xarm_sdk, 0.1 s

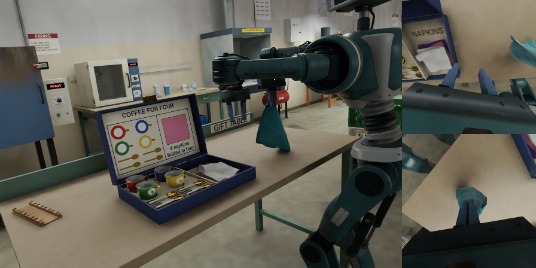R 364 61 238, -5 0 -100, 51 86 -3, 2. L 421 235 205, -7 3 -100, -38 -92 0, 46. Base. Camera -374 1139 449, 73 -64 -24, -67 -73 -10
right.set_servo_cartesian([364.5, 60.6, 238.1, -178.4, -2.3, 149.4])
right.set_gripper_position(17)
left.set_servo_cartesian([420.6, 234.8, 205.1, -180.0, 4.4, -22.6])
left.set_gripper_position(354)
base.move(0.0, 0.0, 0.0)

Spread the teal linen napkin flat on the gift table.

right.set_servo_cartesian([364.1, 44.0, 218.5, -179.0, -1.5, 153.9])
right.set_gripper_position(0)
left.set_servo_cartesian([418.7, 226.4, 198.8, -179.8, 4.0, -20.5])
base.move(-0.2, 0.0, 0.0)
